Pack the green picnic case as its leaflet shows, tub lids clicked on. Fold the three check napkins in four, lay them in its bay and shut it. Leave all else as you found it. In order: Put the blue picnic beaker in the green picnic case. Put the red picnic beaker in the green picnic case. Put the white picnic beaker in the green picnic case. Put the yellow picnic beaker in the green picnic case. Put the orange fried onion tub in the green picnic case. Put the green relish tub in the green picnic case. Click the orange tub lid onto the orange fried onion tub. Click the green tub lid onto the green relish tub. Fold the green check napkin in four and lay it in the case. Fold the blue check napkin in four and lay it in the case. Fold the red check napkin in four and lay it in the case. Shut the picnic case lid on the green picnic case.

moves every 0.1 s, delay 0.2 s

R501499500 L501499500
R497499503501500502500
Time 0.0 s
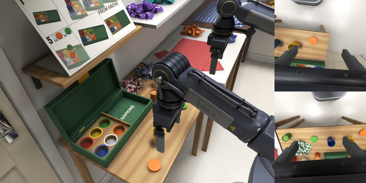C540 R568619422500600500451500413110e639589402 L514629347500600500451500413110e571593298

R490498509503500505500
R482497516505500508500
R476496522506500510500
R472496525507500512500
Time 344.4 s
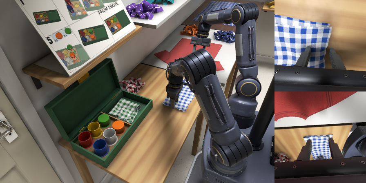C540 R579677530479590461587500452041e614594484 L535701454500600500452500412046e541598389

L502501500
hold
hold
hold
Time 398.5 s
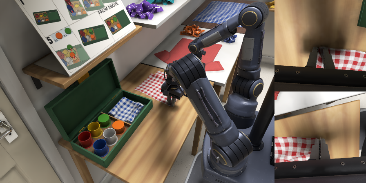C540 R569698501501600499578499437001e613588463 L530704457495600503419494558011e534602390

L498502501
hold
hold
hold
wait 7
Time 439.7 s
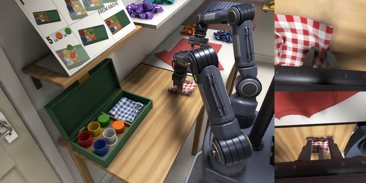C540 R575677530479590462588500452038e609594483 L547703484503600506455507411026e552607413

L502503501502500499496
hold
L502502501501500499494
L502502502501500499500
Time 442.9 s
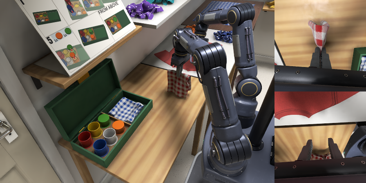C540 R575677530479590462588500452038e609594483 L541669476495600502430498428003e553597398

L486494481500517504500
L486496480500517504500
L486497480500518504500
L486497480499518503500
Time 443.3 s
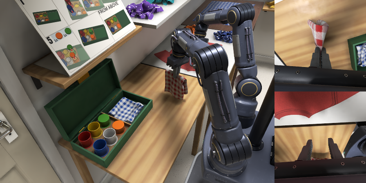C540 R575677530479590462588500452038e609594483 L536666469491599504415494448003e551594390

L486497480499517503500
L485497480500517504500
L484497479500517504500
L483497479499517505500
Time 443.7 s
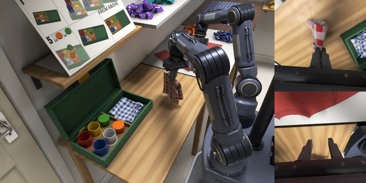C540 R575677530479590462588500452038e609594483 L530665460487599506405489471003e549592381

L481498478499517506500
L479498476499517506500
L478498476499516506500
L478498477499516507500
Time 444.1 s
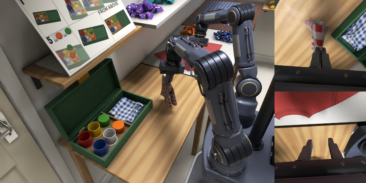C540 R575677530479590462588500452038e609594483 L523664453482598508402482492003e549591374

L478498477499516507500
L479498477498516507500
L479498477498517507500
L479498478499517507500
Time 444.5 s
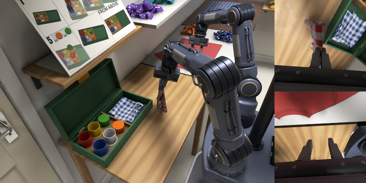C540 R575677530479590462588500452038e609594483 L513664442474596511406473518003e549590361

L479498479499516507500
L478498482499515507500
L476499488499512505500
L474499496499509504500
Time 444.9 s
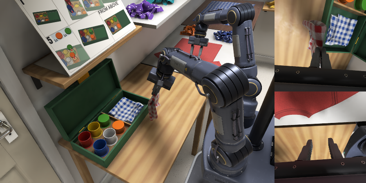C540 R575677530479590462588500452038e609594483 L506663434469594515414465538003e550590354

L473500505
L473500511
L474501514
L473501515
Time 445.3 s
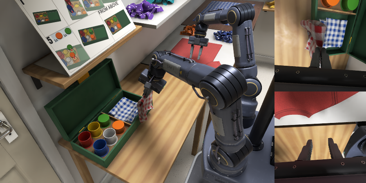C540 R575677530479590462588500452038e609594483 L495663433467593518420462547003e549591353

L474504514
L476508513
L480512511
L484513510
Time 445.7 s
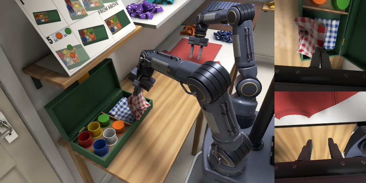C540 R575677530479590462588500452038e609594483 L484665439467593517420463547003e542592362

L488510507
L492507504
L496503502
hold
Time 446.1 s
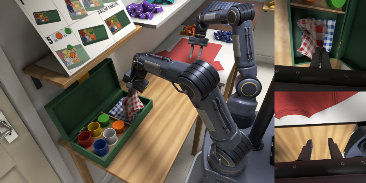C540 R575677530479590462588500452038e609594483 L477670443467593517420462547003e537595368

hold
hold
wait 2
L498502500500501499500
L495506502499501498500
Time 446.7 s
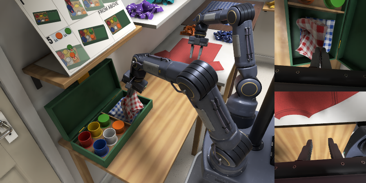C540 R575677530479590462588500452038e609594483 L476670443466593518420462547003e536595369

L493510504499500497500
L492512506499500496500
L490513506498500496500
L490514506498500496500
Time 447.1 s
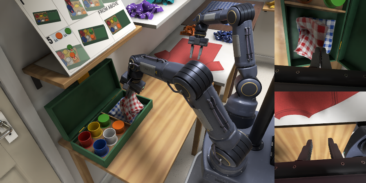C540 R575677530479590462588500452038e609594483 L474673444470594517419465548003e534597371

L491514505498500496500
L491513505498501496500
L490514505498501496500
L490514506498500496500
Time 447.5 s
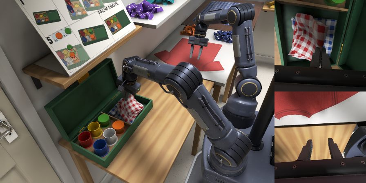C540 R575677530479590462588500452038e609594483 L470679447476596514417472549003e528601376

L491514505498500496500
L492514505498500497500
L492515504498500497500
L493515504497500496500
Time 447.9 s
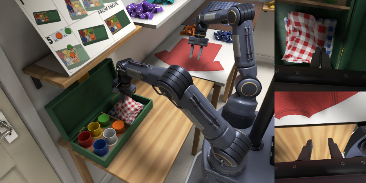C540 R575677530479590462588500452038e610594483 L465685449482598511416479550003e522607382

L494514502498500497500
L496513501499500498500
L498510500499500499500
L499507501499500499500
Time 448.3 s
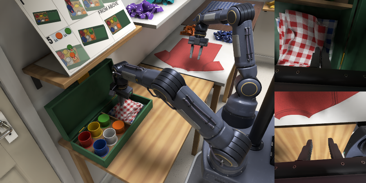C540 R575677530479590462588500452038e610594483 L462693451487599508415484550003e517613387

L499503500
hold
hold
L501499499
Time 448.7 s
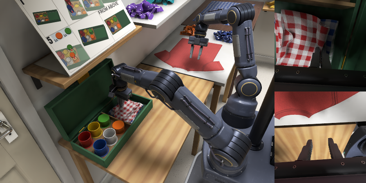C540 R575677530479590462588500452038e610594483 L462695451488599507415486550003e516615388

L501499499500500500521
hold
hold
hold
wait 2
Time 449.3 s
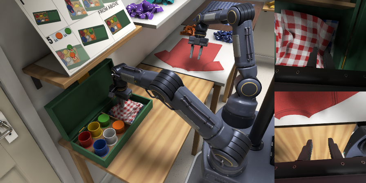C540 R575677530479590462588500452038e610594483 L462695451488599507415486550021e516615388

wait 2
L499494500
L499488500
L502482499
L505479495501500501500
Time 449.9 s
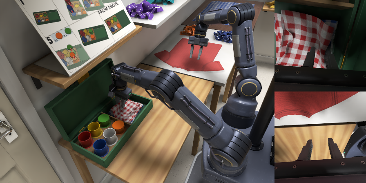C540 R575677530479590462588500452038e610594483 L461693452488599507415486550024e517615388

L509478492502500502500
L512479490502500503500
L514480489501500503500
L513482489501500502500
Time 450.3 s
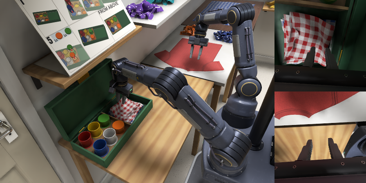C540 R575677530479590462588500452038e610594483 L464685450486599509415483550024e519611385

L510485491501500502500
L507490494
L504494496
L502498498501500500500
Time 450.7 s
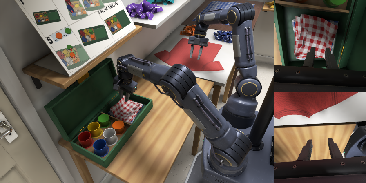C540 R575677530479590462588500452038e610594483 L469678446482598510416480550024e525604379

L501499499
hold
R499499499 L501499499
R492498497498501502500 L502498497501498500500
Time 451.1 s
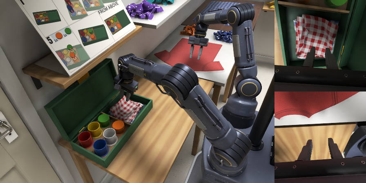C540 R575677530479590462588500452038e609594483 L469678446482598511416479550024e526603378

R483497495496503503503 L504497494502494500500
R474497494493504505500 L507495490503491500500
R467496492492505506500 L508494489504489501500
R464495492491506507500 L509493488504488501500
